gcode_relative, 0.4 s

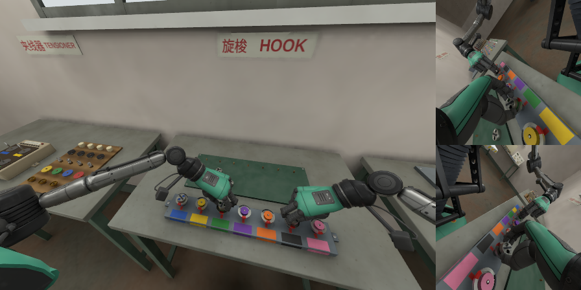R 383 -149 72, 11 19 -98, -23 96 16, 23, tips 15 28 124, 24 65 125, 7 66 125, -10 42 56, -22 41 51. L 384 70 74, 12 -18 -98, 23 96 -15, 23, tips 14 -27 124, 24 -64 125, 6 -66 125, -11 -43 56, -22 -42 51. Base. Camera 125 19 525, 76 18 -62, 21 -98 -2

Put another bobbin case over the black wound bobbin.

T1 G91 G1 X0.1 Y0.7 Z-3.1 A-8.9 B5.8 C-0.4 S7.9
T2 G91 G1 X0.0 Y-0.5 Z-3.0 A9.0 B5.6 C0.4 S7.9
T2 M100 (thumb) 1.1 -1.1 0.0
T2 M100 (index) -0.1 1.1 0.0
T2 M100 (middle) 0.0 1.0 -0.1
